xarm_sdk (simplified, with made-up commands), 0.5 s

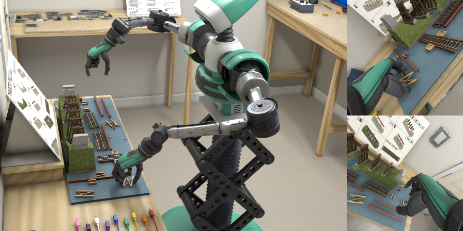R 505 -228 202, 0 1 -100, 100 -1 0, 39, tips 15 10 125, 15 84 125, 6 44 74, -10 40 66, -22 39 60. L 483 326 26, 0 0 -100, -94 33 0, 28, tips 15 -26 124, 24 -69 125, 6 -69 124, -10 -41 60, -21 -41 54. Base. Camera 777 1657 981, -28 -84 -46, -96 29 6
right.set_servo_cartesian([505.4, -228.2, 201.6, -180.0, -0.3, 89.7])
right.set_gripper_position(347)
right.move_thumb(15.1, 9.6, 124.6)
right.move_index(15.1, 84.0, 125.3)
right.move_middle(6.3, 43.7, 74.3)
right.move_ring(-9.7, 40.2, 66.0)
right.move_little(-21.6, 39.1, 59.6)
left.set_servo_cartesian([483.3, 325.8, 26.3, 179.9, -0.1, -109.4])
left.set_gripper_position(248)
left.move_thumb(14.9, -26.2, 123.9)
left.move_index(23.7, -69.1, 125.0)
left.move_middle(5.9, -69.4, 124.4)
left.move_ring(-9.9, -41.0, 59.8)
left.move_little(-21.3, -40.5, 53.9)
base.move(0.0, 0.0, 0.0)

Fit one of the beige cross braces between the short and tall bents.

right.set_servo_cartesian([505.3, -228.3, 202.0, -180.0, -0.4, 89.7])
right.set_gripper_position(349)
right.move_thumb(15.1, 9.1, 124.6)
right.move_index(15.2, 83.8, 125.3)
right.move_middle(6.3, 43.7, 73.7)
right.move_ring(-9.7, 40.3, 65.8)
right.move_little(-21.4, 39.1, 59.7)
left.set_servo_cartesian([497.5, 305.0, 104.2, 179.9, 1.9, -105.1])
left.set_gripper_position(107)
left.move_thumb(14.9, -30.6, 123.1)
left.move_index(23.3, -65.6, 124.7)
left.move_middle(5.9, -66.8, 124.4)
left.move_ring(-10.5, -41.5, 59.3)
left.move_little(-20.8, -40.2, 53.8)
base.move(0.0, -0.1, 0.0)
